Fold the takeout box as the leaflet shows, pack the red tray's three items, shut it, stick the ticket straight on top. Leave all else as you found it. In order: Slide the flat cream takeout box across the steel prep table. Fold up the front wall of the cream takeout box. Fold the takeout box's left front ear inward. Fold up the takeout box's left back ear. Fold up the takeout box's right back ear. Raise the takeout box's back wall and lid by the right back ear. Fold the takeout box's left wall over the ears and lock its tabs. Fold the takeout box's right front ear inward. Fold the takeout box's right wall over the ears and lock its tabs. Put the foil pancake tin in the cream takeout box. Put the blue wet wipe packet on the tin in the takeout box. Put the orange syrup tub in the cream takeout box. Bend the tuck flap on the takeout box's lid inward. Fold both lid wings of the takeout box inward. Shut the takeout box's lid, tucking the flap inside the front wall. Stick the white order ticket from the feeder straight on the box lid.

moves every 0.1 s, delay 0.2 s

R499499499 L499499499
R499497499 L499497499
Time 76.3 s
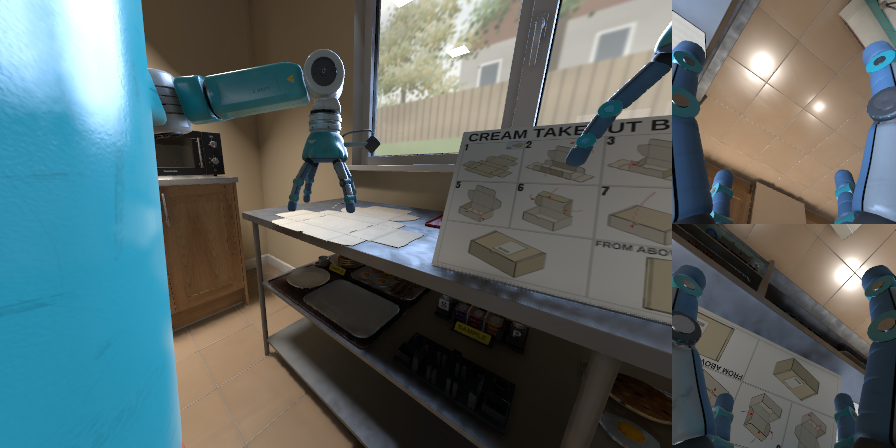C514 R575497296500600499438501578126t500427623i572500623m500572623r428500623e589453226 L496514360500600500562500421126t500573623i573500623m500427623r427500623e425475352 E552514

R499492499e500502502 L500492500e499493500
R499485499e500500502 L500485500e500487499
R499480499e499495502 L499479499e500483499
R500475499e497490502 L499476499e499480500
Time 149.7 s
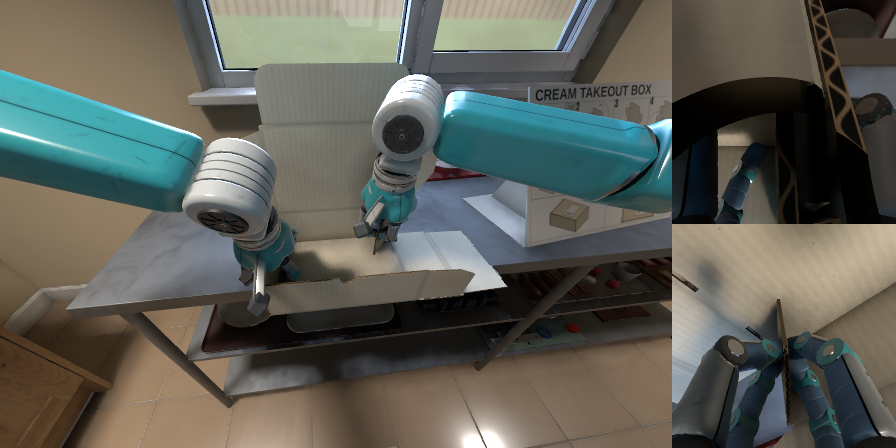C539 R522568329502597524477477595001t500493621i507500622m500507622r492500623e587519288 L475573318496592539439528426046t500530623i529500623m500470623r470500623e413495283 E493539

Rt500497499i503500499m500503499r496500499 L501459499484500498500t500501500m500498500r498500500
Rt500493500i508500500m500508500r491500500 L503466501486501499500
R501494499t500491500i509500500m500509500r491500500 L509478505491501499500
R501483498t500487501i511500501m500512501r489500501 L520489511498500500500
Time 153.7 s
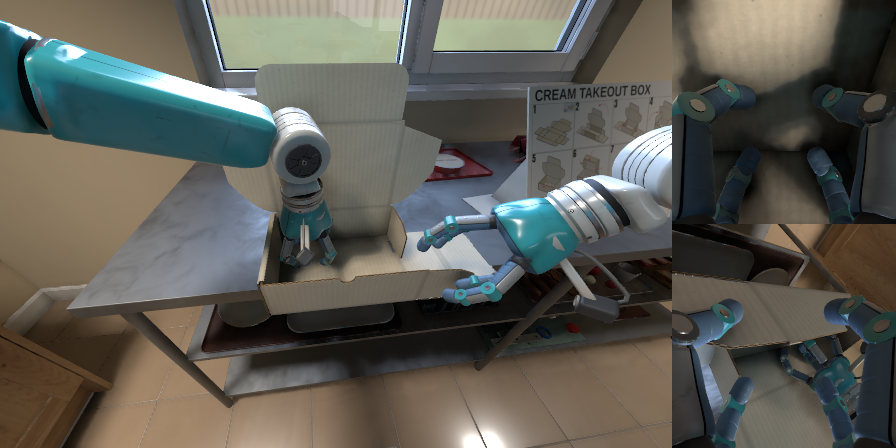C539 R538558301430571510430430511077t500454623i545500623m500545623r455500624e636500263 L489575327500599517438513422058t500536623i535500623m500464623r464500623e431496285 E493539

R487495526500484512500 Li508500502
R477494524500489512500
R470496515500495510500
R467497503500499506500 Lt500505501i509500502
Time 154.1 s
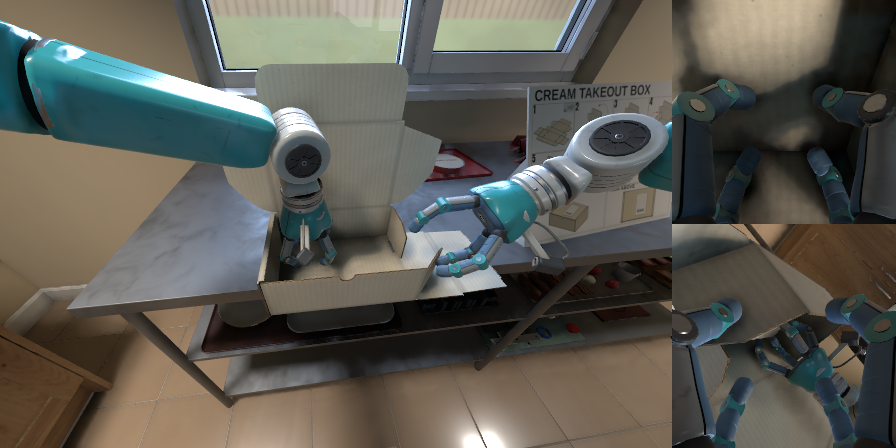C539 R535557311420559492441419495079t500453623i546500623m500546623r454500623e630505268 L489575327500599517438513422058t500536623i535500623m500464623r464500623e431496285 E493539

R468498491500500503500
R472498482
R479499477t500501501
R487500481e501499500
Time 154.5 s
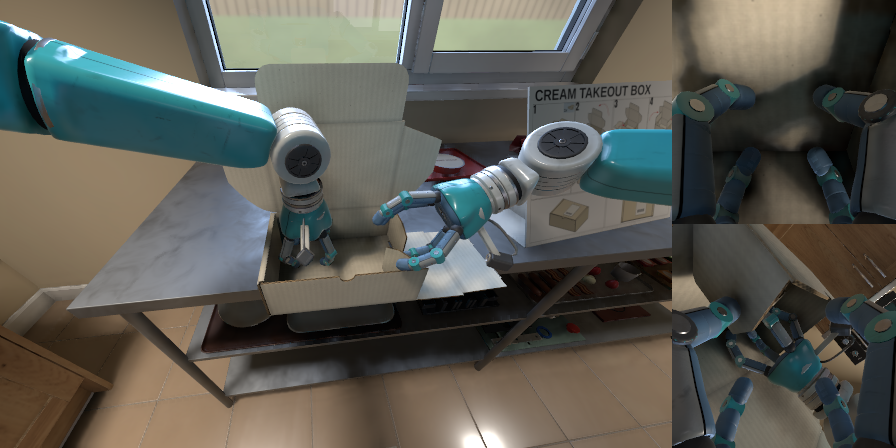C539 R521556310415552490448415493080t500453623i546500623m500546623r454500623e622512272 L489575327500599517438513422058t500536623i535500623m500464623r464500623e431496285 E493539

R494501490t500502501 Li510500502
hold
Rt500501500
hold
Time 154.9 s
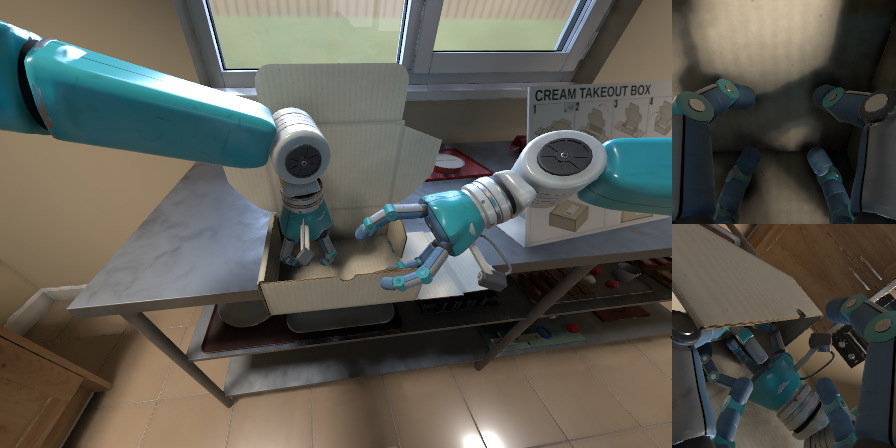C539 R516556304415552490448415493079t500454624i546500623m500546623r454500623e621513272 L489575327500599517438513422058t500536623i535500623m500464623r464500623e431496285 E493539

R501497502t500497499i503500500m500503500r497500500 Lt500505502i511500502
R501492506500500499500
R502488508500500498500t500494499i505500500m500506500r494500500
R503487508500500498500t500495500i504500500 Lt500506502
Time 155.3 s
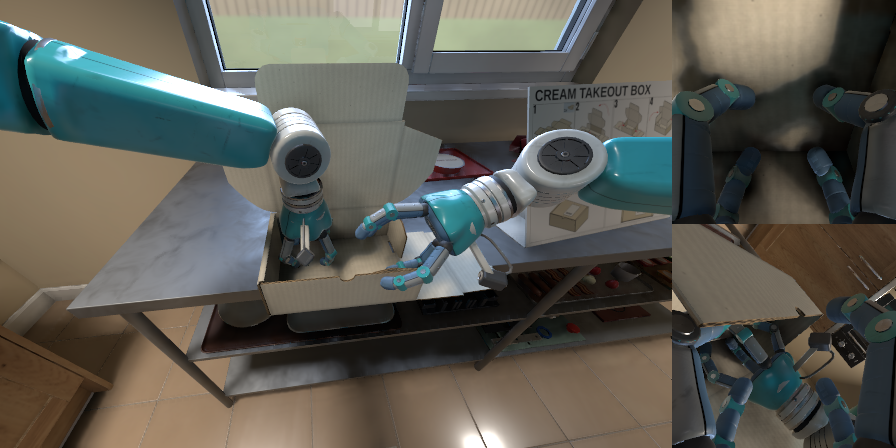C539 R516555304415552490448415493081t500452623i547500623m500547623r453500624e621513272 L489575327500599517438513422058t500536623i535500623m500464623r464500623e431496285 E493539

R506487508500500498500t500495500i504500500
R512488506500500498500 Li512500502
R523489504500500498500t500499500i501500500
R539491503500500498500t500501500
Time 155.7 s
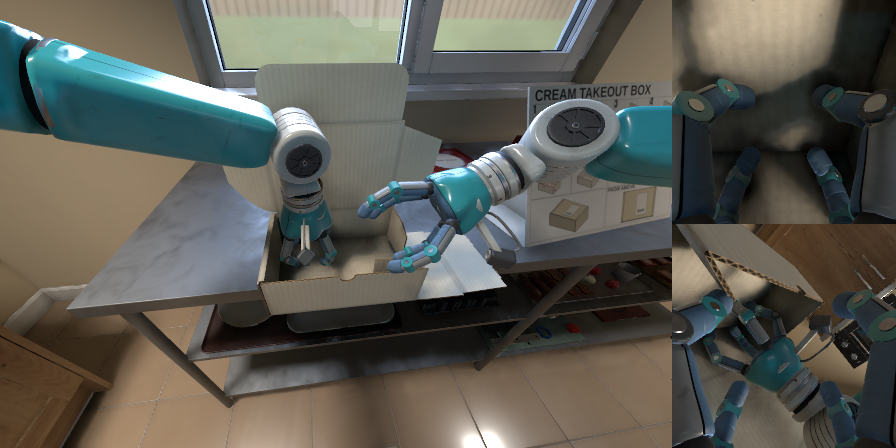C539 R518550307417555490445417493092t500446623i552500623m500552623r448500624e622509275 L489575327500599517439513422058t500536623i536500623m500464623r464500623e431496285 E493539

R550495502500500497500t500505500i498500500m500497500r502500500
R556503501500500497500t500510500i491500500m500490500r509500500
R557510502500500497500t500503500i497500500m500497500r502500500e522485475 Li513500502
R556517502500500497500t500509500i486500499m500487499r513500499e517488478
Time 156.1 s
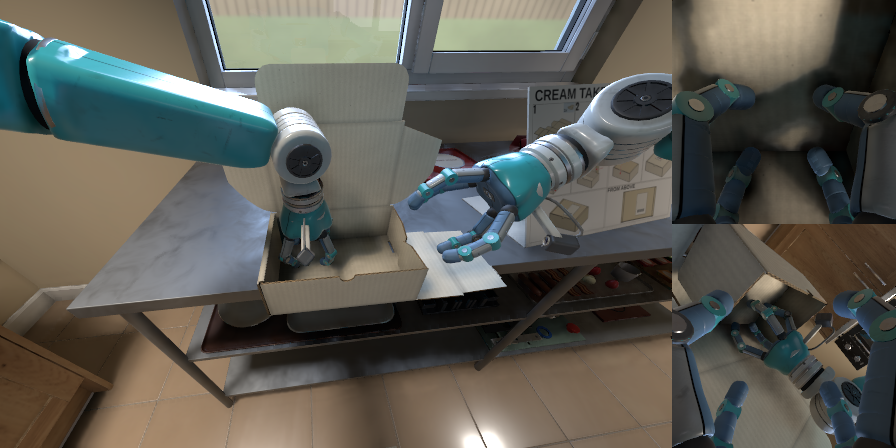C539 R536547308419558490442419493089t500448623i551500623m500551623r449500624e631502269 L489575327500599517439513422058t500536623i536500623m500464623r464500623e431496285 E493539

R553522502500500497500t500498500i502500500m500503500r498500500e512494481 Lt500507501
R549526502500500498500e507501485 Li513500502
R541531503500500498500t500497500i506500500m500506500 Li514500503
R529537505501500498500t500499500 Lt500507502
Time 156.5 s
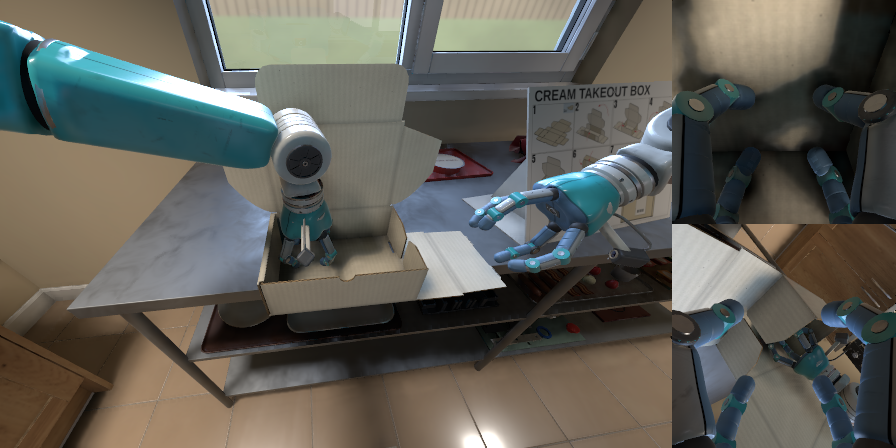C539 R561556309422562490439421493077t500454623i544500623m500544623r456500623e639497259 L489575327500599517439513422058t500536623i536500623m500464623r464500623e431496285 E493539

R514537505t500501500i499500500m500499500r500500499
R500530504i499500500m500499500
R489518503t500502500i497500500m500497500r502500500
R482503501t500509499i488500499m500487499r512500499 Li515500502
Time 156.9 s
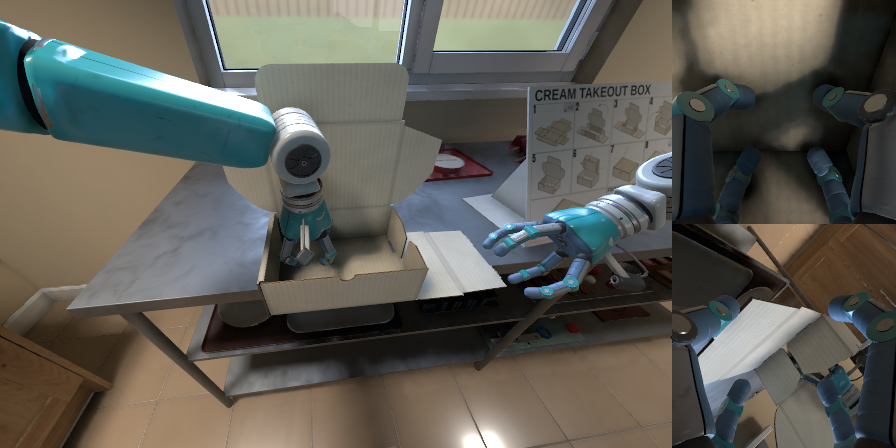C539 R571571310423563491438422492083t500452623i548500623m500548623r452500623e638503256 L489575327500599517438513422058t500536623i535500623m500464623r464500623e431496285 E493539

R482488500499500501500t500502500i497500500m500497500r504500500
R487473500499500504500i501500500m500501500r500500501e505489502
R491463500499500506500r496500500 Lt500506501
R491459500499500506500r497500500 Li516500502
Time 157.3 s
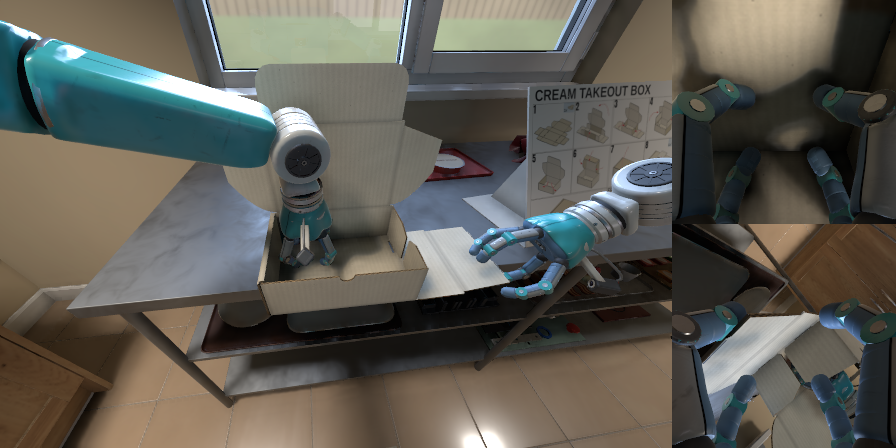C539 R564570310422562490439421492072t500456623i542500623m500541623r458500623e635507258 L489575327500599517439513422058t500536623i535500623m500464623r464500623e431496285 E493539

R487459500499500506500
R483461499499500507500
R478463499499500508500e503492502
R473466498500500508500t500502500 Le503503499
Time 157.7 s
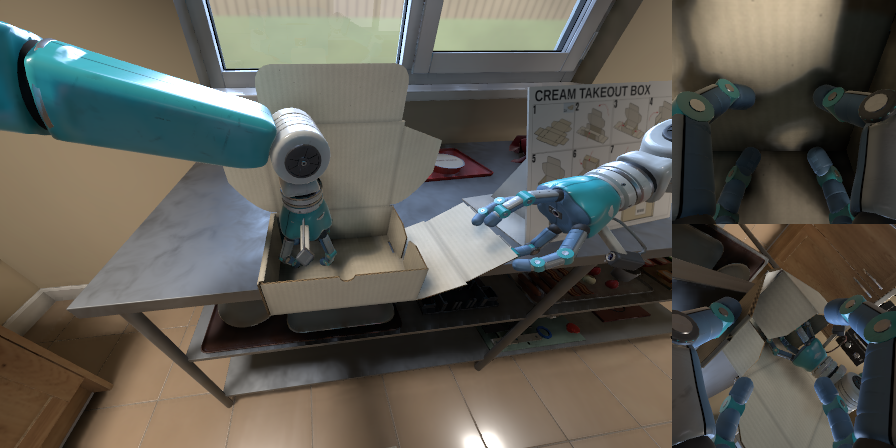C539 R559553310417555490446416493078t500453623i545500623m500545623r455500623e639500257 L489575327500599517438513422058t500536623i536500623m500464623r464500623e431496285 E493539

R471472499498500506500t500503500i496500500m500496500r504500500 Li517500502
R471478502495502504500t500507499i490500499m500490499r510500499
R472485505491504503500
R472491508488506501500t500508499i491500499m500491499r509500499 Lt500506502
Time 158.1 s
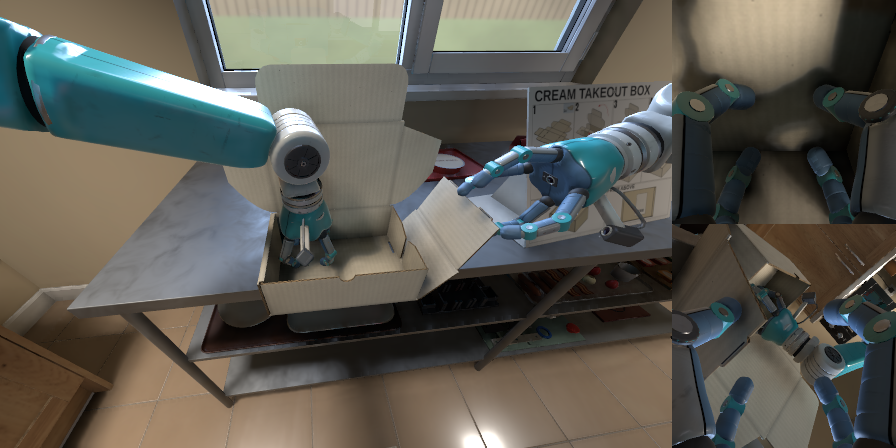C539 R547539309412546489454411496076t500454623i543500623m500543623r456500623e639498260 L489575327500599517439513422058t500536623i536500623m500464623r464500623e431495286 E493539

R472495510486507500500t500508499i492500499m500492499r508500499 Li518500502
R472498511484508499500t500502501i504500501m500504501r496500501
R474502512482509496500t500502501i500500501m500500501r500500501
R475507513481511492500i504500501m500504501r496500501e484492527
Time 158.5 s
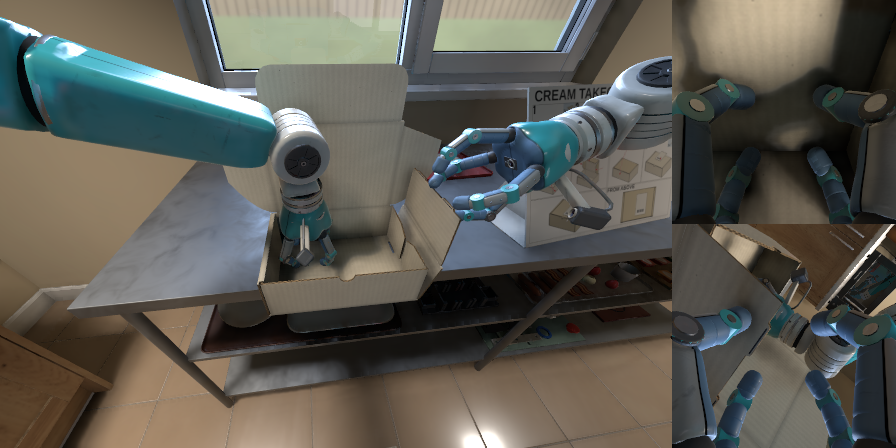C539 R535536312410543489456412517057t500462622i533500622m500532622r467500622e634500267 L489575327500599517439513422058t500536623i536500623m500464623r464500623e431495286 E493539

R476510513481512489500t500501500i499500500m500499500r501500500
R478516513482512485500t500512498i486500497m500486497r509500498 Li519500502
R479518511485511483500t500522493i469500488m500470488r525500490
R480517510488510481500t500532485i458500475m500458475r540500476
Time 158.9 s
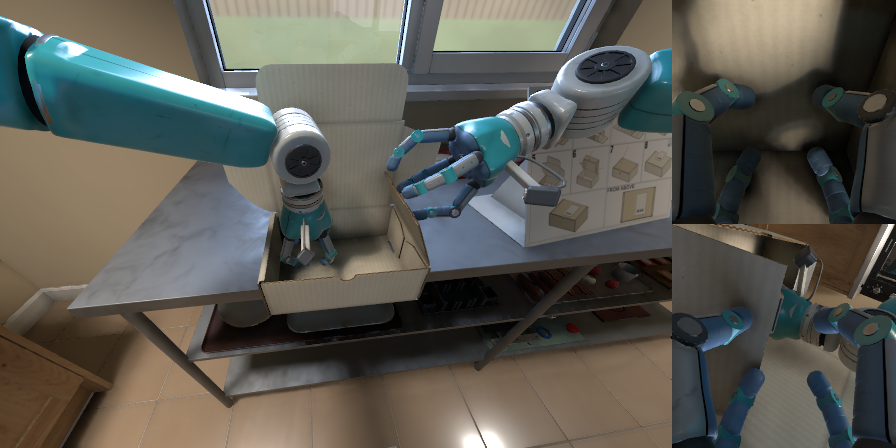C539 R524539317415552490450428547059t500463623i535500623m500535623r469500622e627497278 L489575327500599517439513422058t500536623i536500623m500464623r464500623e431495286 E493539

R484513507492508484500t500496502i509500503m500509503r491500503
R493506504t500483508
R499502501499501498500t500475510
Rt500482505
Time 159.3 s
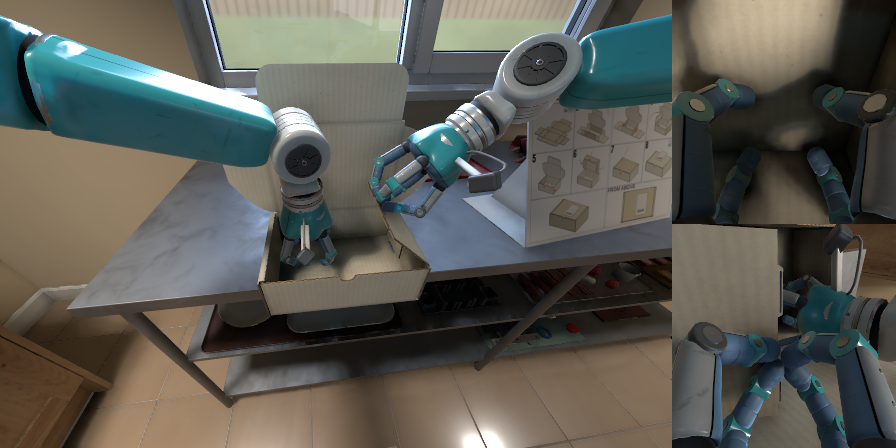C539 R517546321429570491442449563018t500482618i513500616m500514617r487500617e616490291 L489575327500599517439513422058t500536623i536500623m500464623r464500623e431495285 E493539

Rt500488502 Lt500505501i520500502
R500500501 L500500501500500500500
hold
Rt500498500 Lt500501500
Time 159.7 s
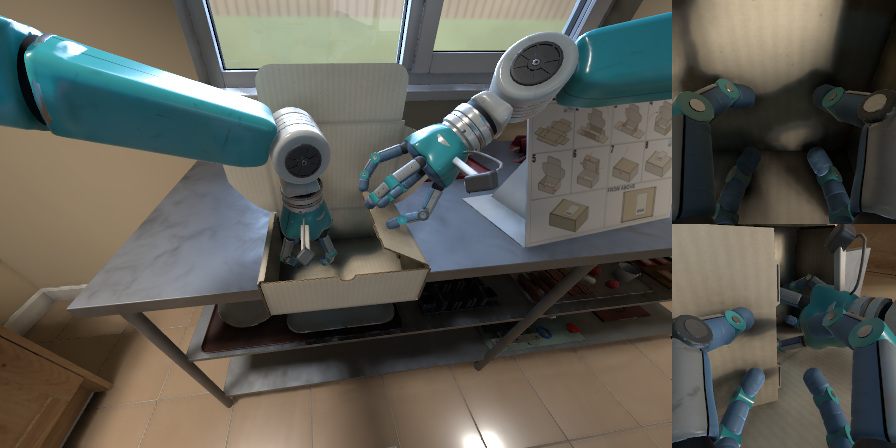C539 R517546321429570491442450564055t500462625i531500623m500531623r469500623e616490291 L489575327500599516439513422059t500537623i536500623m500464623r464500623e431495286 E493539

Rt500501500 Lt500497499i511500500
Rt500502500 Lt500496499i509500500r499500500
Rt500503500 Li508500499
Rt500504499 L501505497i506500500
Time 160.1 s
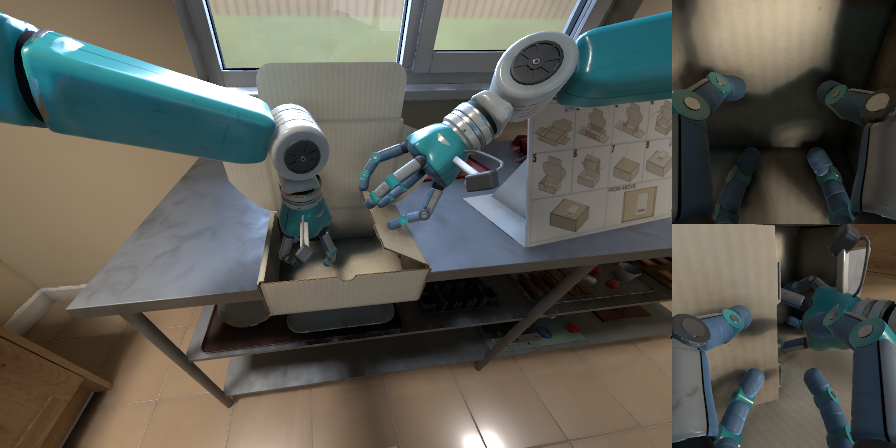C539 R517546321429570491442450564057t500461624i532500623m500532623r468500623e616489291 L489574327500599516439513422061t500539624i544500625m500464623r464500623e431495285 E493539

R499499499t500505499 L501510496502499501500i505500500
R499499499501501499500t500505499 L501512496503499502500i504500501
Rt500504499 Lt500499500i504500501m500501500r501500500
R499499501500500500500t500503499 Lt500496499i495500500m500506499r507500499
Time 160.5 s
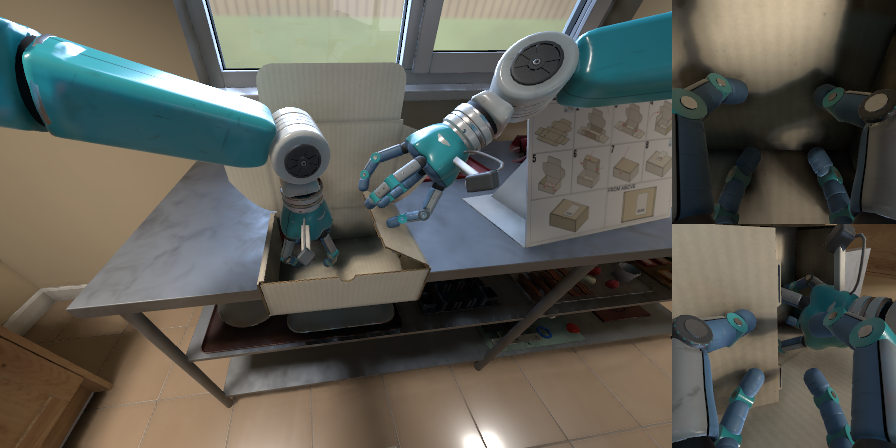C539 R517546320430570491442450564052t500466624i532500623m500532623r468500623e616490291 L490575327501598518439514422059t500536623i541500623m500464623r464500623e431495285 E493539

L498511498t500492498i489500499m500512497r512500497
Li488500499r512500497
R500500500t500498500i503500500m500503500r497500500 Lt500496500i492500500m500504499r504500499
R505505501501500495500r496500500 Lt500501501i495500501m500497501r498500501
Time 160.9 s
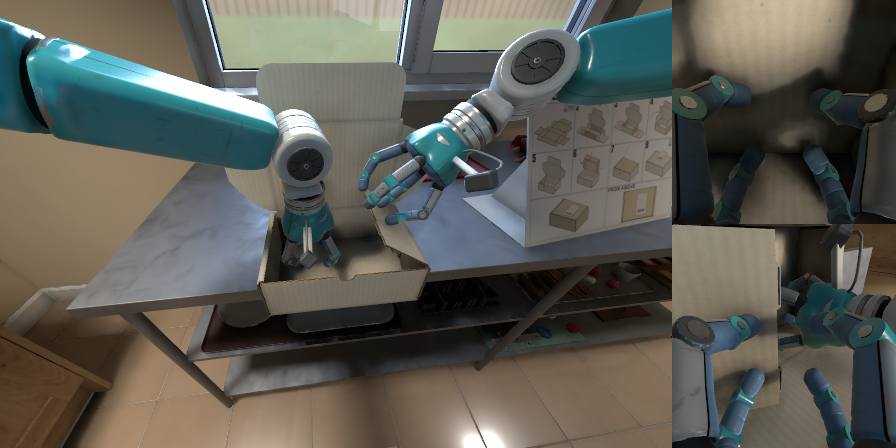C539 R517546320430571492442450564049t500469623i532500623m500532623r469500623e615489291 L490575326501598518439514422047t500531621i537500621m500472621r471500621e431496285 E493539

R511511502501500488500t500496501i503500500m500503500r495500500 Lt500504502i499500502m500494502r494500502
R512512502501500482500t500496501i502500500m500502500r495500501 Li500500502
R511511502502500478500t500495501i502500500m500502500r495500501 Lt500505502i501500502m500496501r495500501
R510509502503500475500t500495501r495500501 Li502500503m500497501
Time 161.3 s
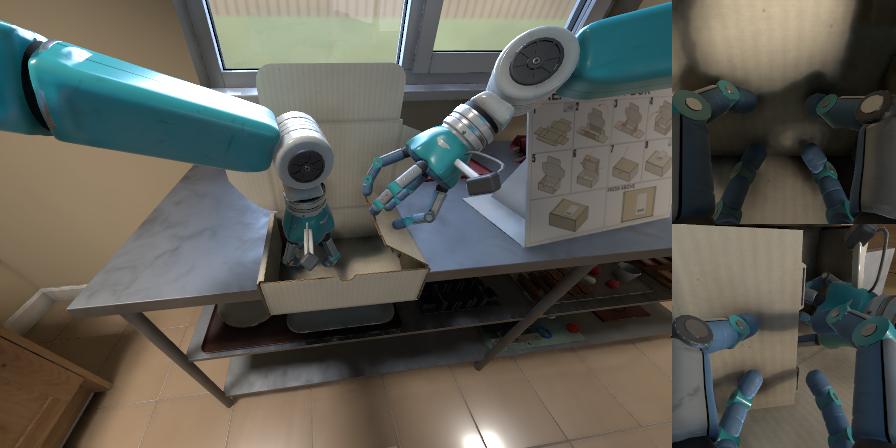C539 R521549321439579493436457563054t500467623i534500623m500534623r466500623e615487293 L490576326500598518439514422045t500529620i533500620m500471622r471500622e431496285 E493539

R511508502503500474500t500497500i502500500m500503500r495500500 Lt500506503m500497501r497500501
R513507502502500481500t500498500i503500500m500504500r497500500
R516508503i503500500m500505501r499500500 Lt500506502i503500502m500498500r498500500
R514510502499500506500t500499500i503500500m500505501 Li503500502
